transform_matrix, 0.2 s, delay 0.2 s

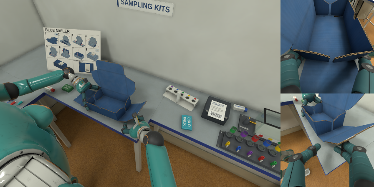R 399 -206 78, 40 71 -58, 88 -46 5, 34, tips 0 -26 146, 12 25 146, -12 25 147. L 474 78 23, -1 -85 -52, -100 1 0, 126, tips 0 87 139, 12 -70 147, -12 -64 146. Base. Camera 63 -462 724, 59 35 -72, 50 -87 -1
right matrix: 0.233 0.884 0.405 0.399 0.532 -0.465 0.708 -0.206 0.814 0.050 -0.578 0.078; gripper: 0.034; thumb: 0.000 -0.026 0.146; index: 0.012 0.025 0.146; middle: -0.012 0.025 0.147
left matrix: -0.003 -1.000 -0.009 0.474 -0.523 0.009 -0.852 0.078 0.852 0.002 -0.523 0.023; gripper: 0.126; thumb: 0.000 0.087 0.139; index: 0.012 -0.070 0.147; middle: -0.012 -0.064 0.146
base: 0.000 0.000 0.000

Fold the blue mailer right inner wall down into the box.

right matrix: -0.089 0.964 0.251 0.410 0.763 -0.096 0.639 -0.199 0.640 0.249 -0.727 0.091
left matrix: -0.003 -1.000 -0.014 0.473 -0.530 0.013 -0.848 0.077 0.848 0.005 -0.530 0.022; gripper: 0.120; thumb: 0.000 0.068 0.147; index: 0.012 -0.060 0.151; middle: -0.012 -0.035 0.147
